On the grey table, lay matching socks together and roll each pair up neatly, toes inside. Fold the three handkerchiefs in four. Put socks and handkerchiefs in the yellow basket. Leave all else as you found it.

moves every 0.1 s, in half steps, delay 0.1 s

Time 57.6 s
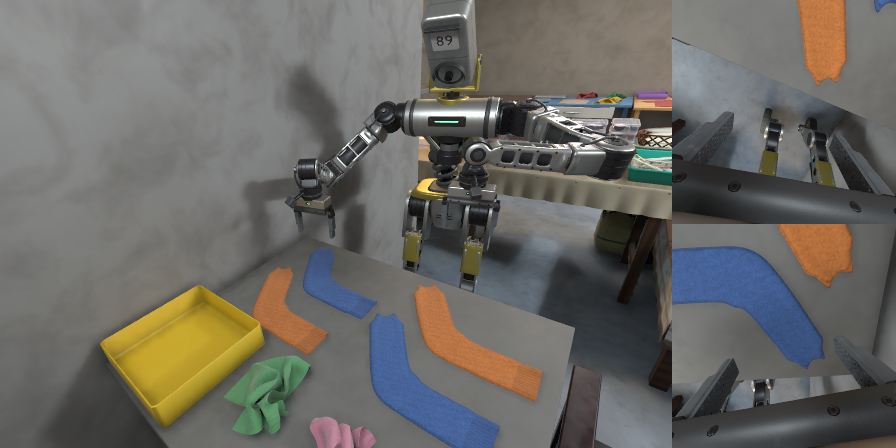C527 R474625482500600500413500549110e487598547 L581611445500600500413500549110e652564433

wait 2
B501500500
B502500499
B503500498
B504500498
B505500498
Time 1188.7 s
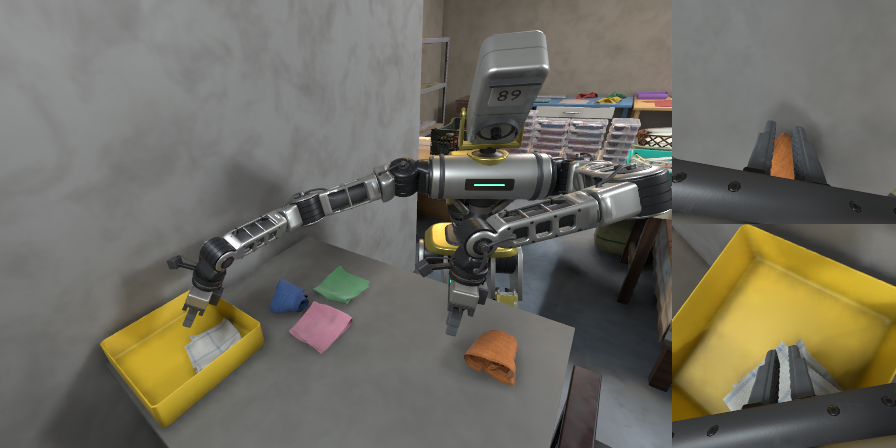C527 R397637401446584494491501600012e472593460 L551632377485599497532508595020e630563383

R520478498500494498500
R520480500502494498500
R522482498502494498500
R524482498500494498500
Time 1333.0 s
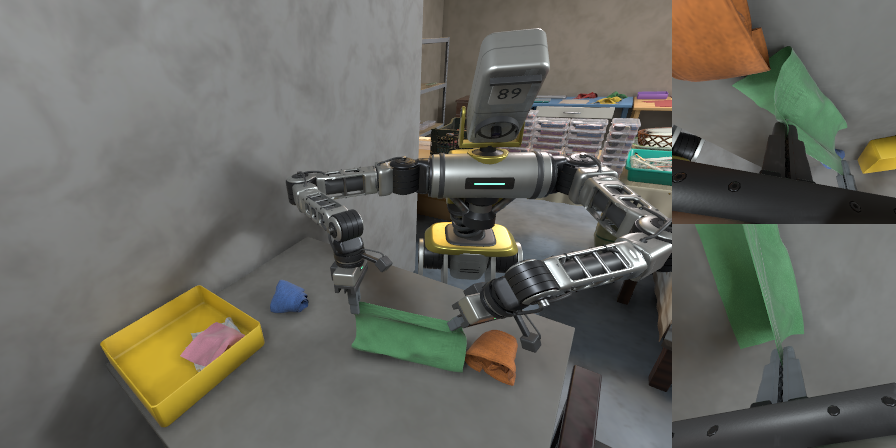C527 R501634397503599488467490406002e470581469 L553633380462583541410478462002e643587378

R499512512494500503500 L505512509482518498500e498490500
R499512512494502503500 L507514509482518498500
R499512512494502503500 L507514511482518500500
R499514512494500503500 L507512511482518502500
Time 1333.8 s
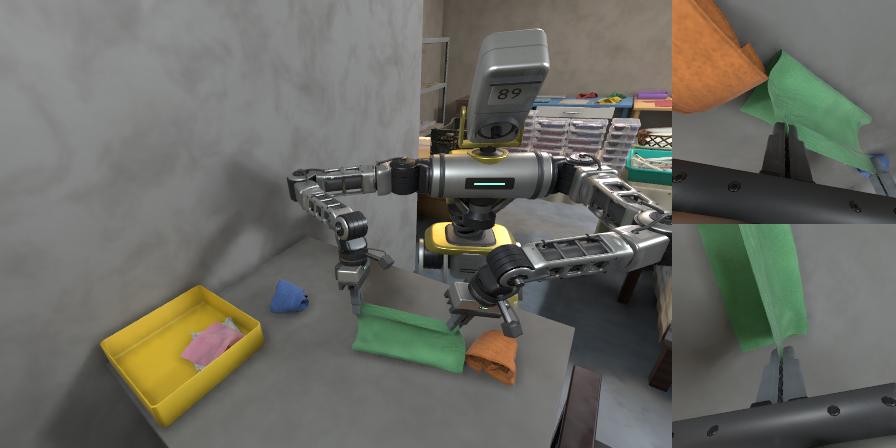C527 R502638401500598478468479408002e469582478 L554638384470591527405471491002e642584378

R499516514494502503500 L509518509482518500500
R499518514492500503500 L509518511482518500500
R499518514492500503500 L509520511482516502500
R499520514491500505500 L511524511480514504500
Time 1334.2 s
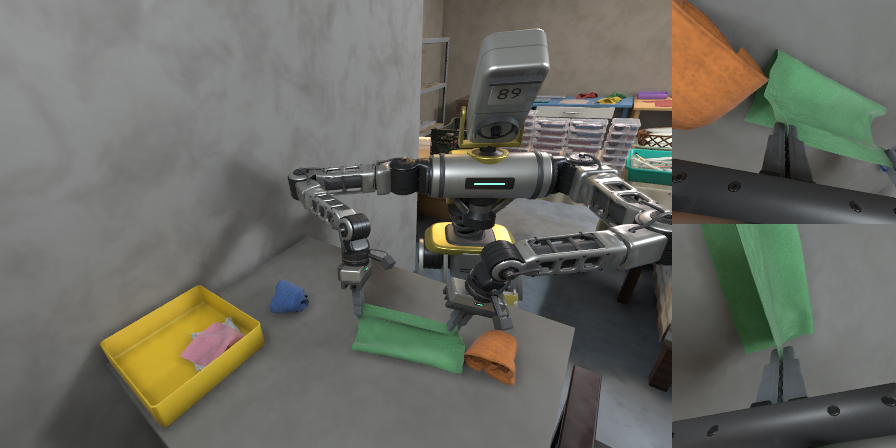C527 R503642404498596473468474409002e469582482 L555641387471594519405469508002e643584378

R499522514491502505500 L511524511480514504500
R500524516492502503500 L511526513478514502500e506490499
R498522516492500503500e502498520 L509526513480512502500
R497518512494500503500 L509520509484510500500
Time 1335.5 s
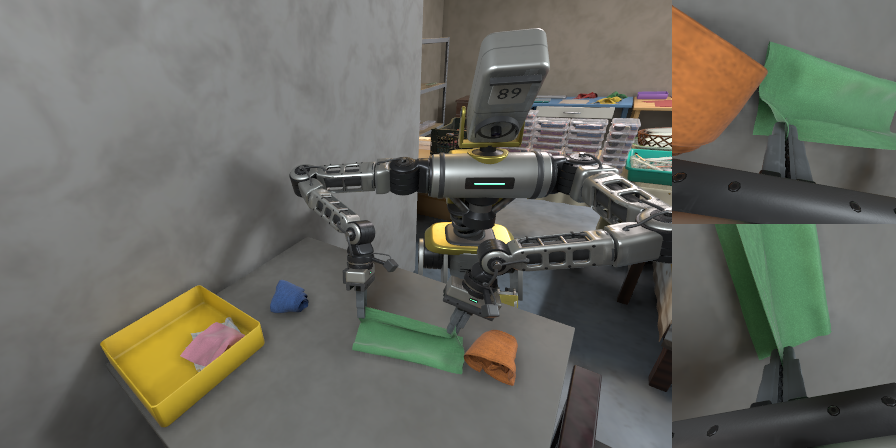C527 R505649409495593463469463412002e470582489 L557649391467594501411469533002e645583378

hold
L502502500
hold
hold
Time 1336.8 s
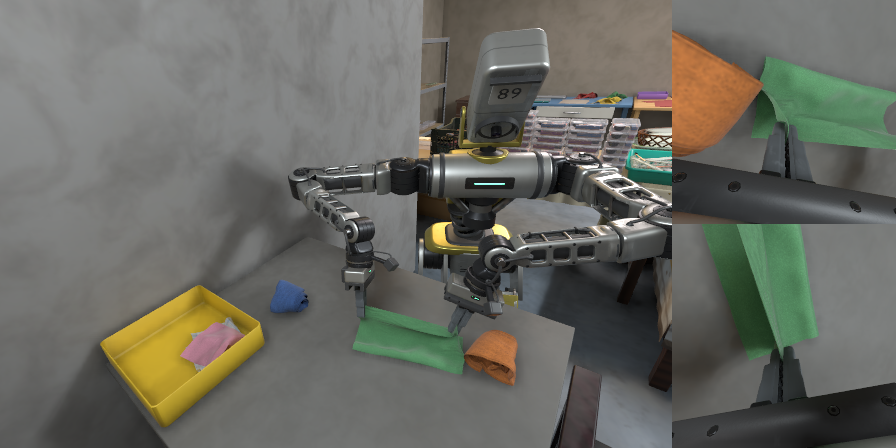C527 R505644404497595469468470410002e469582482 L556644387467595500411469532002e645581378

R492478479508500499500 L498478480502498498500
R492478477508500499500 L496478480506496499500
R492476479508500497500 L496478480510492497500
R492476479508500497500 L494476481515490495500
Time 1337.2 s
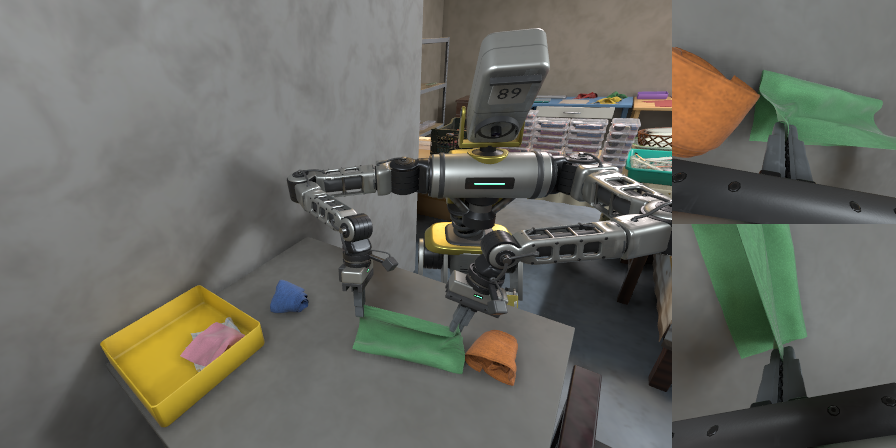C527 R504639400498597475468476408002e469582476 L555639383468595502410469530002e645579378

R490474479508500497500e501490470 L494474481515490495500
R490476477508500497500e499488470 L494476479517490496500
R490478477508500499500 L494478477516490498500
R488482479508502499500 L492482477517488496500
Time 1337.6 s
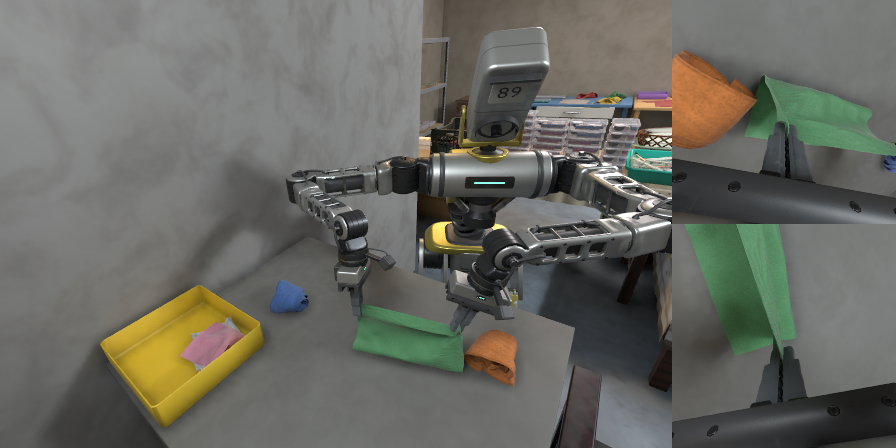C527 R502634396501598481468482407002e469580471 L554634379470595510407469520002e642578378

R488484477508502497500 L492484475515488495500
R488488475508500497500 L492490475515488495500
R489494473508500497500 L491496473514490497500
R489498471510500497500 L491500469512490499500
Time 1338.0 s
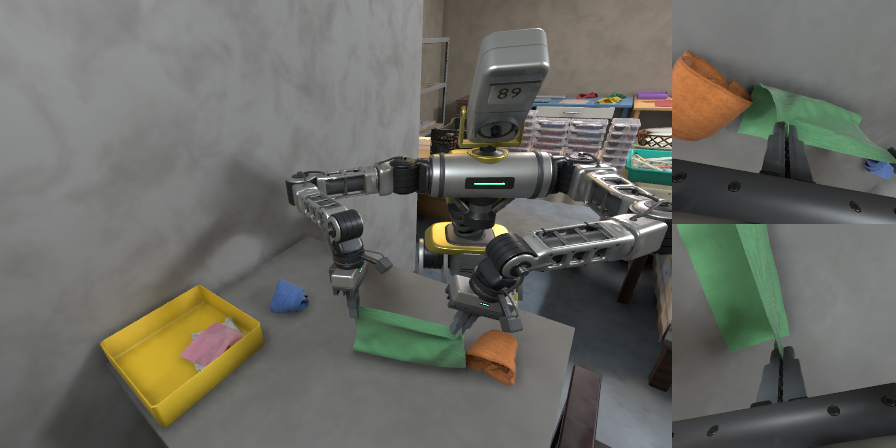C527 R500631391503599487467489406002e470580464 L552631374471594518405469509002e638579379

R487500467510500497500 L489502467510490499500
R485502464508500497500 L489502465508490499500
R487502473508500499500 L491502471510492499500
R492504481508500499500 L494504479508492501500
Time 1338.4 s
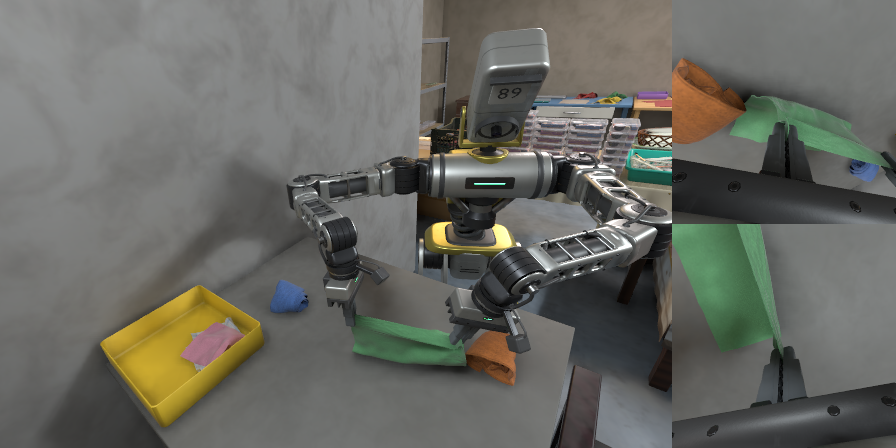C527 R498631384505600494467496406002e472580456 L550631367470593523405469501002e633581380

R497508494500500502500 L499508492498500500500
R500514504492500503500 L502512502486508501500
R502518516485500505500 L505518513482512500500
R506524521485500505500 L508524519482512500500
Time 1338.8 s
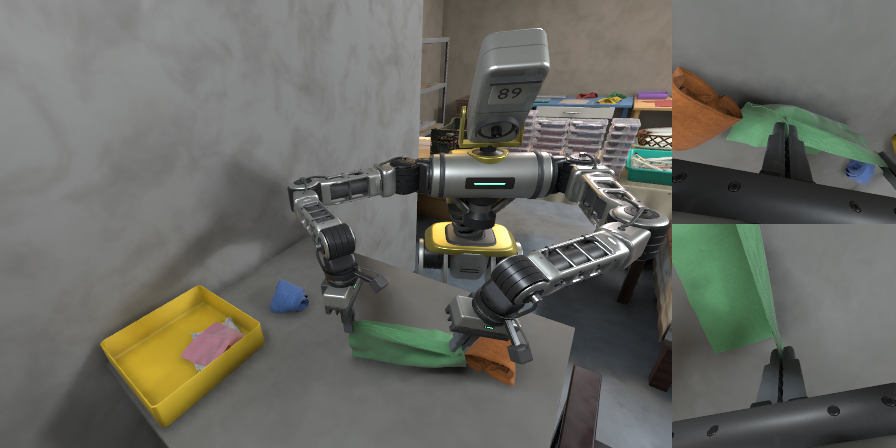C527 R497632381505600495467497406002e473580454 L549632365470592524405469500002e632582380

R506522521489500505500 L508522519486510501500e521494494
R505514515494500503500e494500523 L507514515492506501500
R501506508 L505506507496502500500
hold
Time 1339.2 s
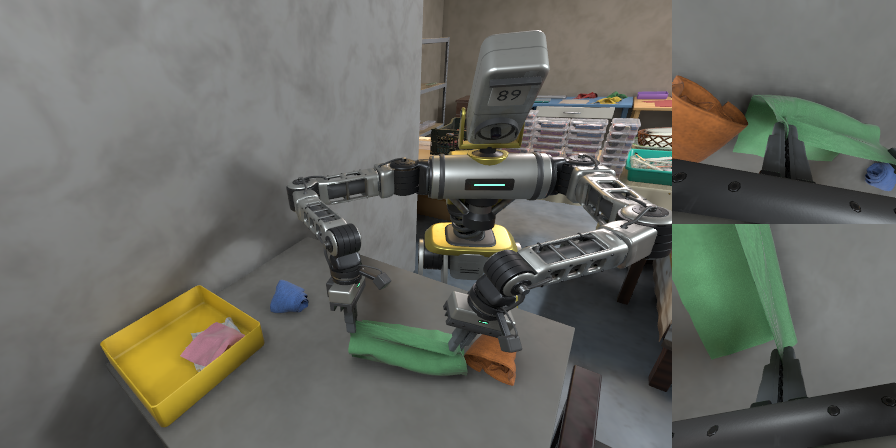C527 R499637386502599485467487406002e471582461 L550636369471595515406469512002e636581379

hold
hold
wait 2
R500500504498500500500 L502500504
R499500506496500502500 L503500508498502500500
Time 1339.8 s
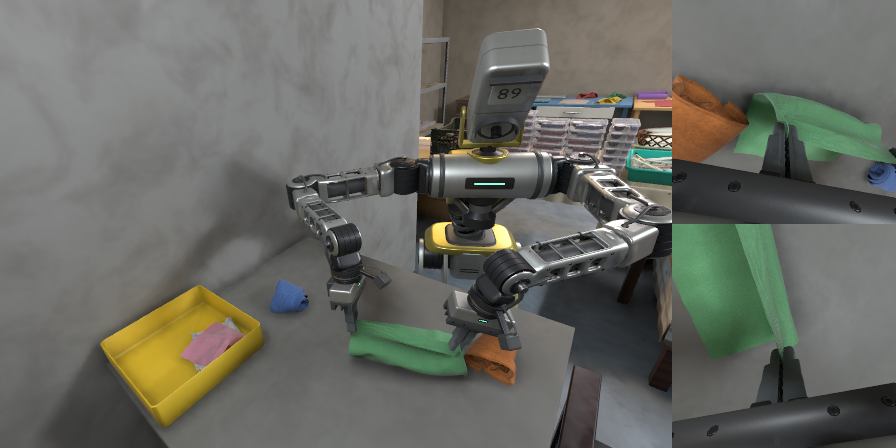C527 R499637386502599485467487406002e471581461 L550637369471595514406469512002e636580379

R501502512494500501500 L505502515496504502500
R502502516492498503500 L506502521494504501500
R504502519492498503500 L506504523494504501500
R504504519492498503500 L506504525494504501500
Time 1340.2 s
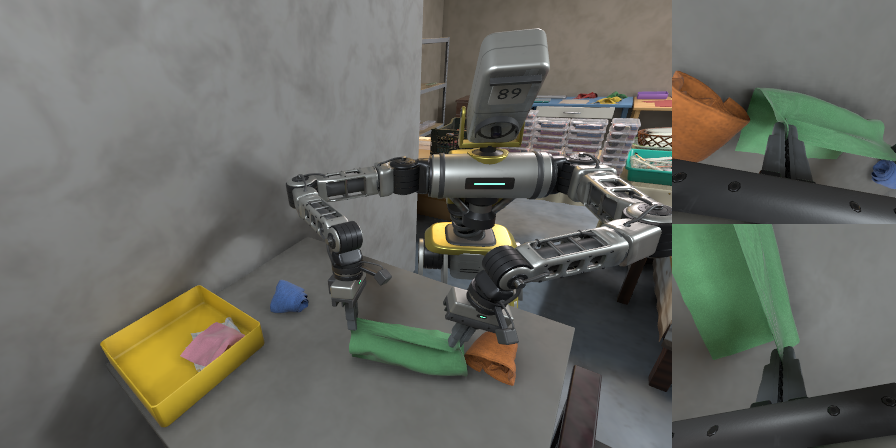C527 R499637388501598481468482407002e470581465 L551637372471595512406469515002e638580379

R504506519492498501500 L508506523494504501500
R504506519490498503500 L508504523494504501500
R504506519490500503500 L506506523494504501500
R504508519490500503500 L506508521492504499500
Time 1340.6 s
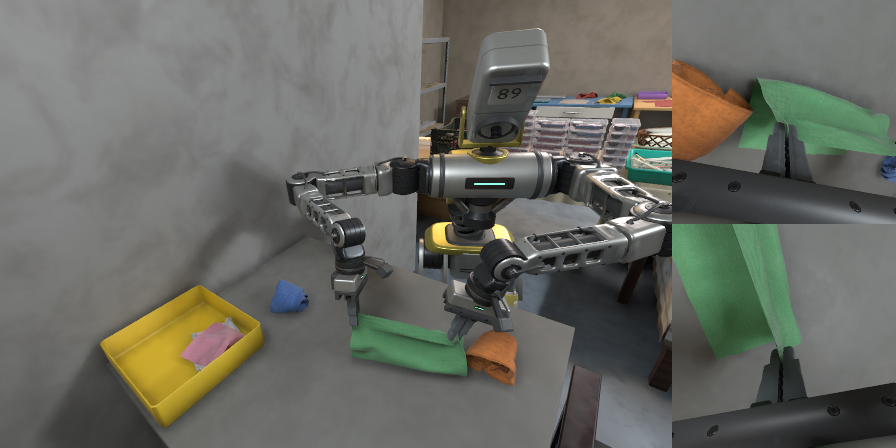C527 R500638392499597474470475408002e469582471 L552638377470595509407468519002e641580378

R506510519490498503500 L506510519492504501500
R506512521490500503500 L506512519492506501500
R506514519490500503500 L508514519492506501500
R506516519490500503500 L506516519492504501500
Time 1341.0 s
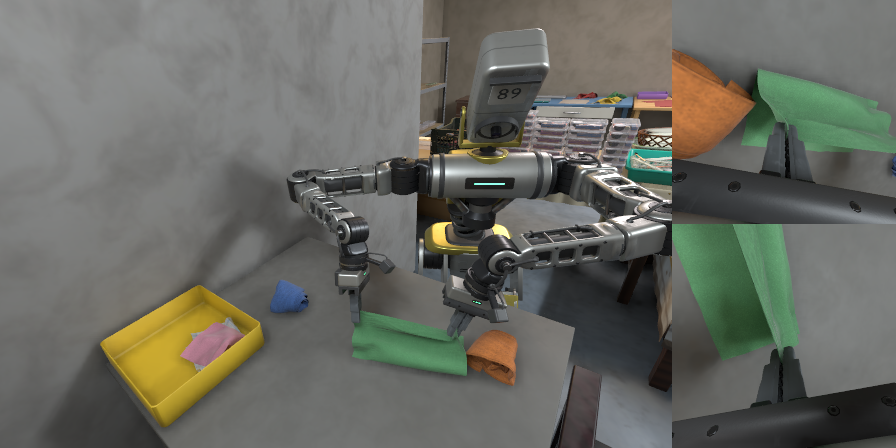C527 R501640396497594467471467410002e469582478 L553640381469595504408469524002e642579378

R504516519490500503500 L506516519494504501500
R504516517489500505500 L506516519496504502500
R504518517492500503500 L507518515
R505518515492500501500 L507520515498500500500
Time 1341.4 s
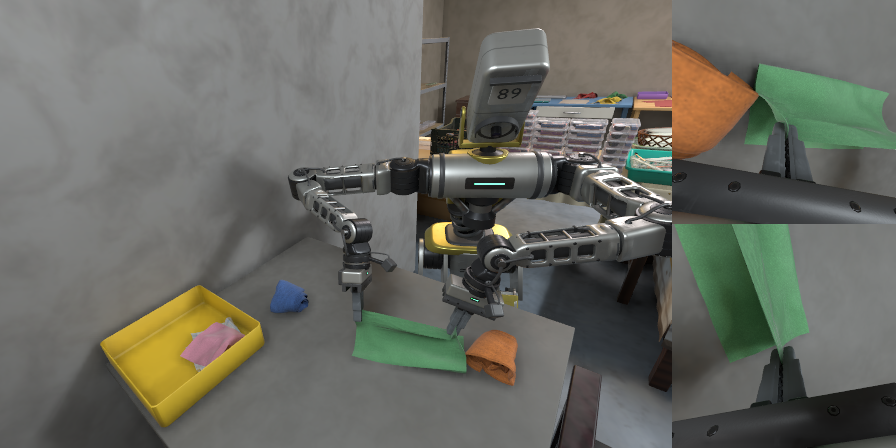C527 R503643400494591460472460413002e469582483 L554643385468595500409469529002e643580378

R505518515494500501500 L505520515
R505518515494500503500 L505518515
R505520515 L505518513
R503520512496500502500 L505520513
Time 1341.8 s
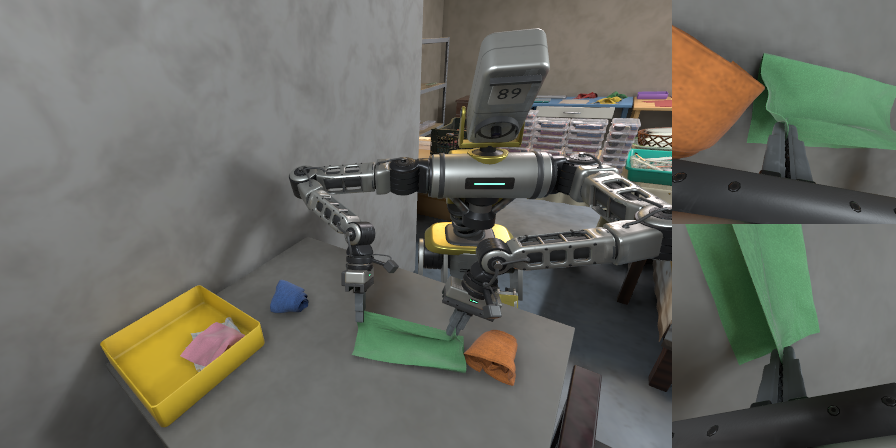C527 R504647403493589455472455415002e470582487 L556647388468595499409469529002e644582378

R505520513 L505520513
R505518513 L505520513
R503514510 L503514508
R501510506 L501508506
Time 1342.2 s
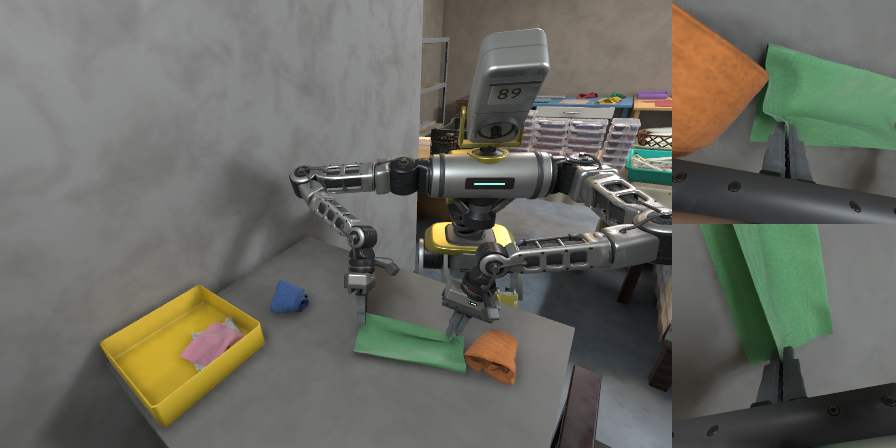C527 R505652406492588453473453416002e470582488 L556652391468595499409469529002e644584378

L502504502
hold
hold
hold
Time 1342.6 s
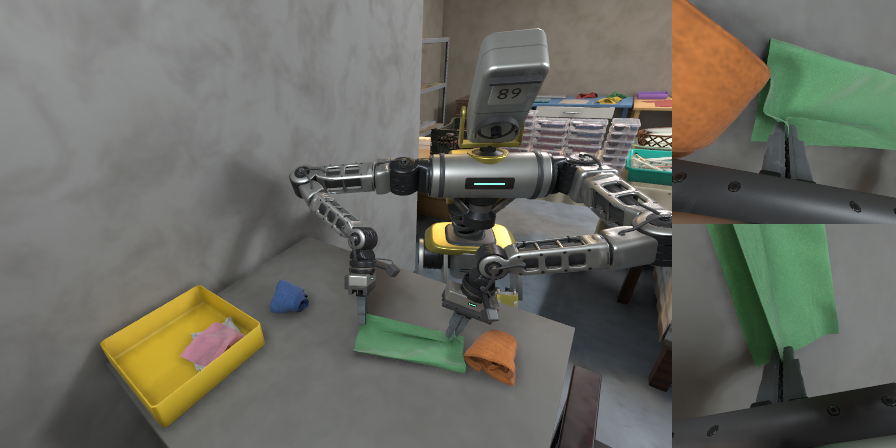C527 R505653406492588453473453416002e470582489 L557653392468595499409469529002e644585378

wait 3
R500500502 L500500502
R500502504498500500500 L502502502500502498500
R501504506 L501504506498502496500
R503504508498500500500 L503506508498500496500
R503504508496500502500 L503506510498500496500
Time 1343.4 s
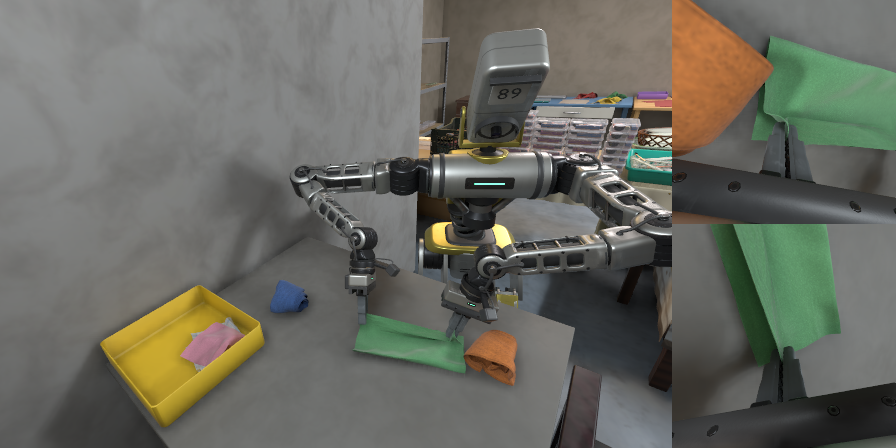C527 R505653407492588453473452416002e470582489 L557653393469595499409471530002e643585378

R503506508 L503506508499500494500
R501504508498500502500 L503504506
R499502506 L502502504
hold
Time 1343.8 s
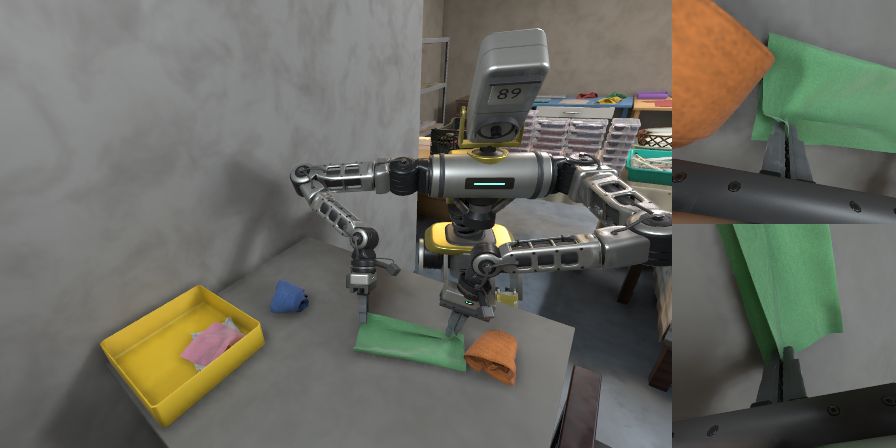C527 R506654409491587451473450417002e471582491 L557654394472596498408474530002e641585378

hold
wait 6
R500500500498500500512 L500502500498502498512
R500498500
R502496500 L500498500
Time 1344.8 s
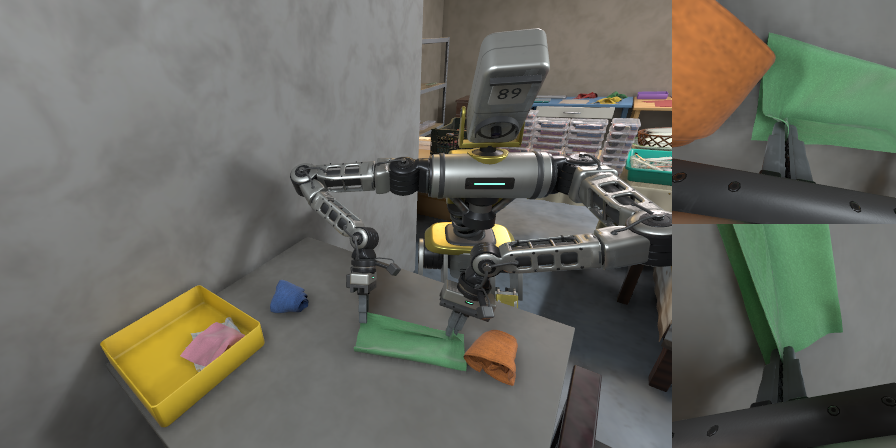C527 R506654409491586450473450418013e471582491 L558654394472596498408474530011e641585378

Le498490500
R500498498500498500500
hold
hold
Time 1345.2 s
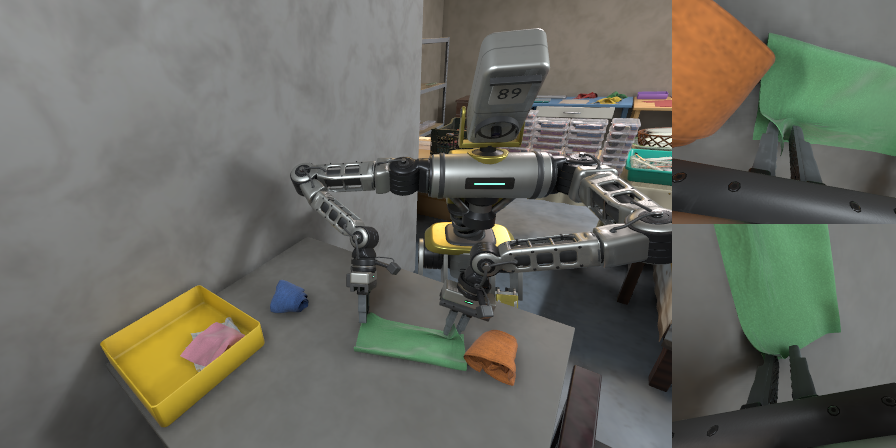C527 R506654409492586450474450418014e471582491 L558654394473596498408475531014e640583378

hold
R502500504 L502500500
R503500508502502498500 L506498499500498500500
R505498515506502499500 L513494495
R506496519510500497500 L517490494500498498500
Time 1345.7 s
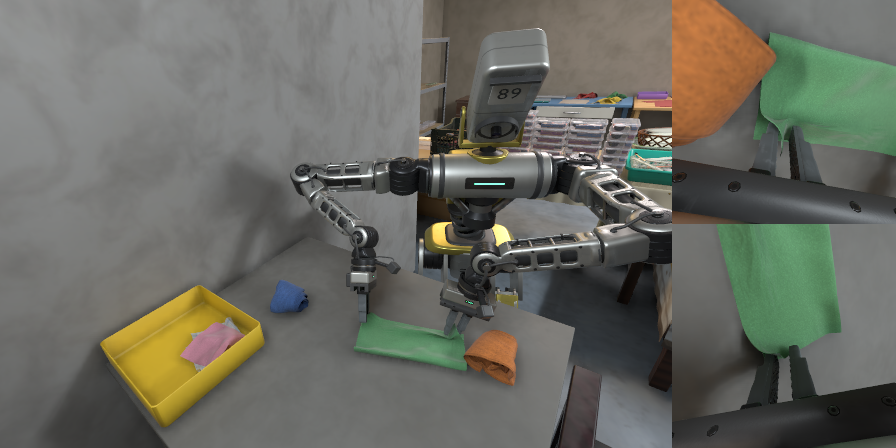C527 R506654409492586450474450418014e471581492 L558654394473596498408475530014e641583378

R508494523517500496500 L519488494499500494500
R508494523521500494500 L519486494497500488500
R504492517521500492500 L513484495495500487500
R501488508519500492500 L506482499495500491500
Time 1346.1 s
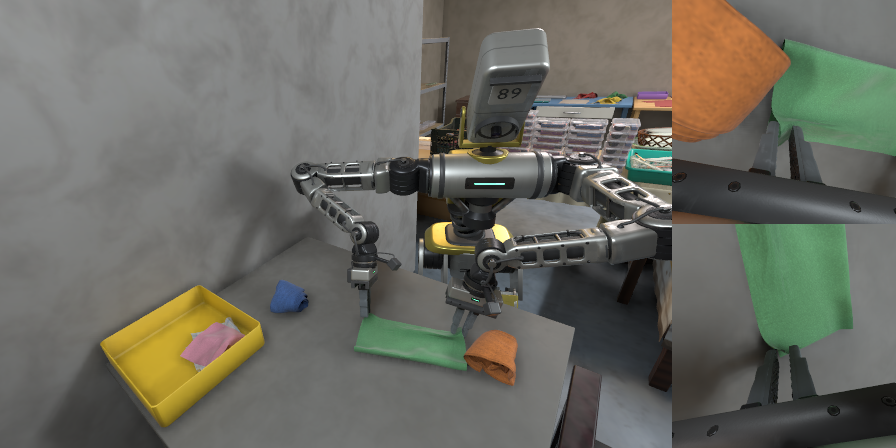C527 R507653414494591458472459413014e471581492 L562652393476597497407478530014e643581378

R500486504515500491500 L504482500494498495500
R500482500513498491500 L502482498494498499500
R500480498513498491500 L500480498494500499500
R500476498511500491500 L502480500496500500500
